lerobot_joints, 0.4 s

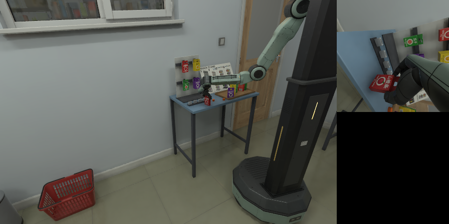R joints -66 19 68 -51 -85 37, 447 387 79, 20 -58 -79, 94 34 0, 33, tips 19 20 149, 19 92 150, 8 52 86, -13 49 76. Torso joints 783. Base. Camera -875 985 622, 89 -16 -43, -21 -98 -8
{"j1.pos": -65.7, "j2.pos": 19.4, "j3.pos": 67.7, "j4.pos": -50.9, "j5.pos": -84.6, "j6.pos": 36.7, "grip.pos": 29, "thumb_x.pos": 19.4, "thumb_y.pos": 19.7, "thumb_z.pos": 148.6, "index_x.pos": 19.5, "index_y.pos": 92.0, "index_z.pos": 150.0, "middle_x.pos": 8.3, "middle_y.pos": 51.8, "middle_z.pos": 86.1, "ring_x.pos": -13.5, "ring_y.pos": 48.7, "ring_z.pos": 76.2, "t1.pos": 783.1, "forward.pos": 0.0, "left.pos": 0.0, "turn_left.pos": 0.0}

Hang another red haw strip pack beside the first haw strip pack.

{"j1.pos": -65.6, "j2.pos": 18.5, "j3.pos": 74.6, "j4.pos": -50.5, "j5.pos": -87.3, "j6.pos": 31.3, "grip.pos": 16, "thumb_x.pos": 19.9, "thumb_y.pos": 30.5, "thumb_z.pos": 147.7, "index_x.pos": 20.4, "index_y.pos": 82.3, "index_z.pos": 149.1, "middle_x.pos": 8.3, "middle_y.pos": 52.2, "middle_z.pos": 79.6, "ring_x.pos": -13.5, "ring_y.pos": 49.2, "ring_z.pos": 71.4, "t1.pos": 783.2, "forward.pos": 0.0, "left.pos": 0.0, "turn_left.pos": 0.0}
